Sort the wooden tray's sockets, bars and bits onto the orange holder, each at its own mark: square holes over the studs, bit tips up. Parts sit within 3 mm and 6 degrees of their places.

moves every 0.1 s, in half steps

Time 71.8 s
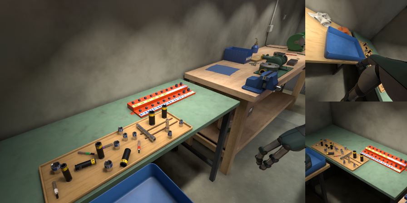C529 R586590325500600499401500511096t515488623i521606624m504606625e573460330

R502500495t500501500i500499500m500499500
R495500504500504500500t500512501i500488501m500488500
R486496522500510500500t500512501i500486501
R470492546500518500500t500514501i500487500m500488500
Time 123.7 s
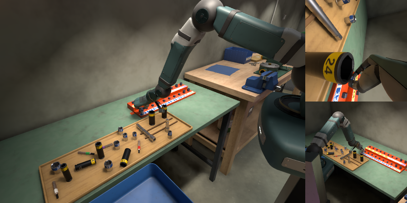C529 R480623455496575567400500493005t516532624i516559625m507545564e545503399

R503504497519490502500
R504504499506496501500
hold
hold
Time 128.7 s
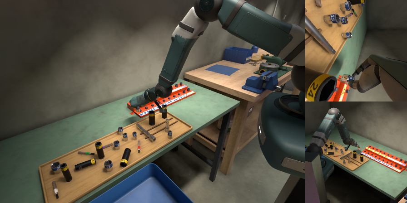C529 R475612442486569571402501480005t516533624i516559626m507546563e544494391

R493494424498488498500
R493494422498488498500
R491496416498488498500
R490496410498486500500
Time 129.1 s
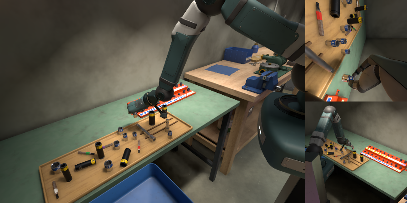C529 R473611426480570569404501471005t516533624i516559626m507546563e543490384

R491498406498484498500
R491500404498484498500
R490506402496484499500
R490512402496484499500t502509498
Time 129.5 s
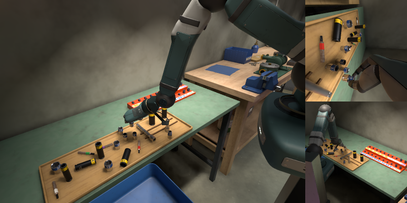C529 R471611406473571565408501461005t516533624i516559626m507546563e541488375

R492524408498484498500
R492534418498486500500
R495544440498490500500
R498546462498494500500
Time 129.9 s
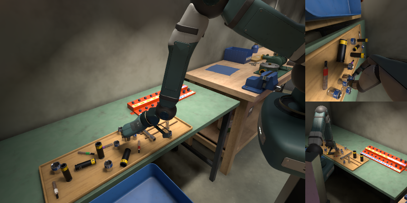C529 R469618390467573560412501452005t516532624i516559626m507546563e536492369

R500538480
R500526490500498500500
hold
R501504496
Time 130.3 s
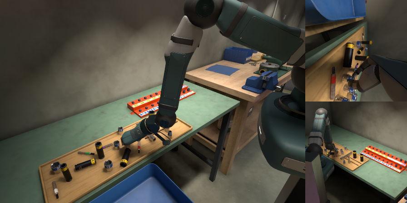C529 R469624388466573560413501450005t516532624i516559626m507546563e533497368

hold
hold
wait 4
R502510498
R501518496
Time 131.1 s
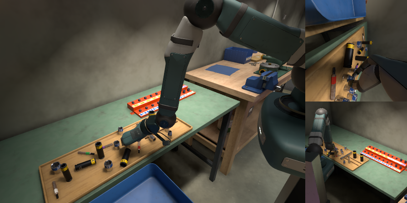C529 R469624388466573560413501450005t516532624i516559626m507546563e532498368

R501518496
R501516496
R502512498
hold
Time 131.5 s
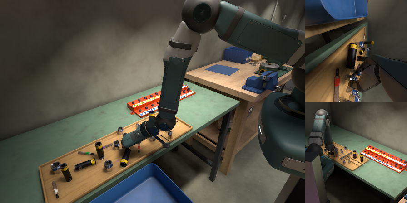C529 R469627388466573560413500450005t515532624i516558626m507546563e531500368

hold
hold
hold
R500500498500500500500
hold
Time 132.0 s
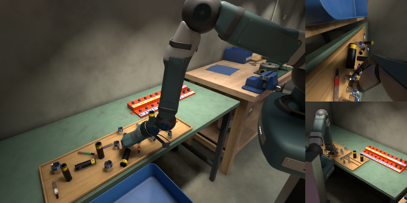C529 R469626388466573560413500450005t516532624i516558626m507546563e531500368

R502502498
hold
R502500498
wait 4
Rt501505499i500495499
Rt500499500i500499500
Rt500498500i500502500
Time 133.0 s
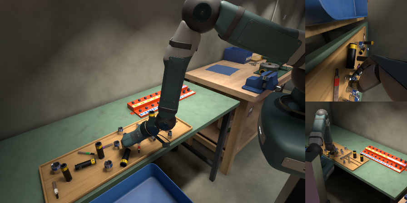C529 R469626388466573560413500450006t516532624i516559626m507546563e531499368

Rt500496500i500504500
Rt500492500i500510499m500500502
Rt500493500i499509499m500498507
Rt499497500i499506500m500499504
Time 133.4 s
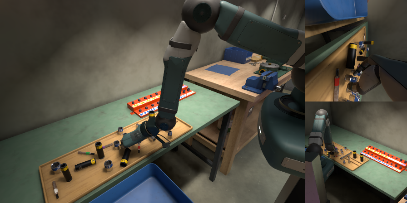C529 R469626388466573560413500450017t516524625i516567625m507545565e531499368

Rm499500506
Rt500501500i500499500m499500506
Ri500499500
hold
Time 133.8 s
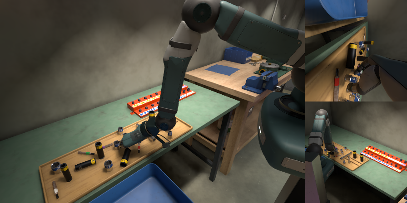C529 R469626388466573560413500450017t515524624i515569626m506544573e531499368

hold
Rm500500501
hold
R498500498
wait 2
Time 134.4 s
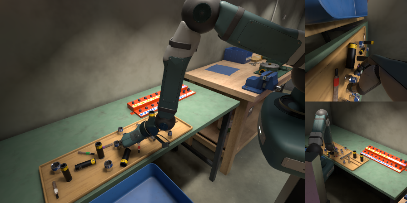C529 R468626388466573560413500450017t515525624i515569626m506544574e531499368

hold
R503486495t500494500i500506500
R501468496498500500500
R490454494494504499500
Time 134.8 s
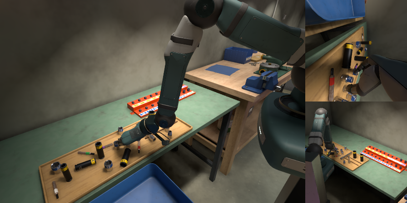C529 R468622388466573559413500451024t515520625i515574626m506544574e533497368

R480448494485508497500
R472454494481512496500
R468466493479514497500
R467474491479516497500
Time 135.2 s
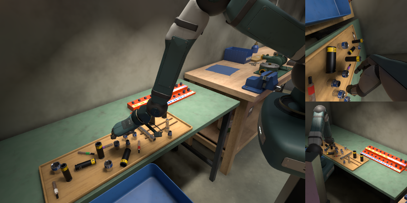C529 R462614386473582551409496459026t515519624i515575626m506544574e537489366

R467478491479516497500
R467480491479516497500
R465482491479516497500
R461480490477518497500
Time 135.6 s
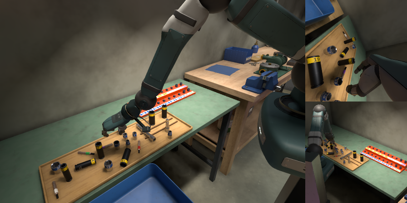C529 R455610385481590540404493471026t515519624i515575626m506544574e538488366

R459480489474522495500
R457478489474522495500
R457480489474522495500
R463482490478520495500
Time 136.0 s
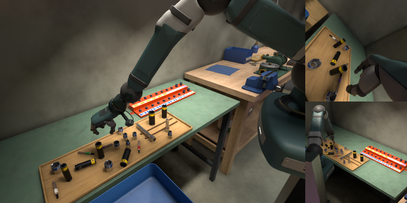C529 R446606383490596525401493489026t515519624i515575626m506544574e537489365

R469484491481518496500
R474486492485516497500
R474490494485514497500
R474492494487514497500
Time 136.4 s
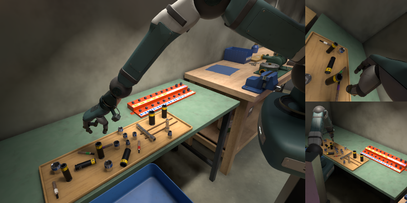C529 R440603381496599514400495501026t515519624i515575626m506544574e535491365

R474492494487516497500
R476494493485516497500
R476498493487516497500
R476504493487514497500
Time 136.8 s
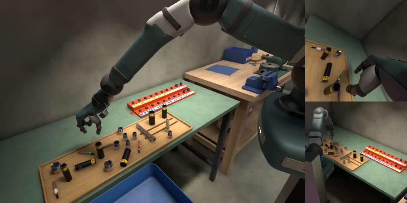C529 R434603380499600504401499513026t515519624i515575626m506544574e533495365

R480510494489514498500
R487514495494508499500
R495518497498504500500
hold
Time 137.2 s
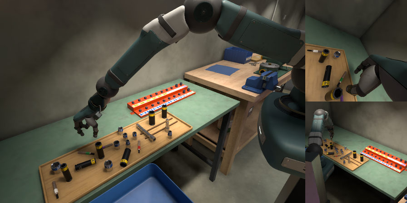C529 R432606380500600500402501518026t515519624i515575626m506544574e531499365

R502504498
R502500498500500500500
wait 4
R503492495
R505486497
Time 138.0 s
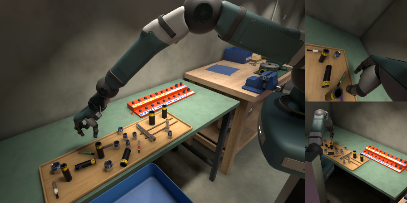C529 R432605379500600499402501518026t515519624i515575626m506544574e531499365

R509490496
R513500495
R509508496
R505508497
